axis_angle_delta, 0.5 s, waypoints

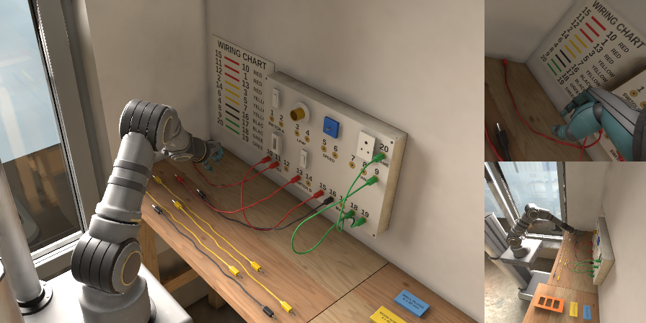R 537 318 125, 25 8 -96, 92 27 27, 10, tips 13 23 104, 13 55 105, 5 37 62. Base. Camera -183 -690 993, 52 64 -57, 77 -63 0

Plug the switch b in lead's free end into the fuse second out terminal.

position: -2.6 5.4 -3.0; rotation: 0.93 0.32 -0.17 36.9; gripper: 1.0; thumb: 0.0 0.0 0.0; index: 0.0 0.0 0.0; middle: 0.0 0.0 0.0
base: 0.0 0.0 0.0
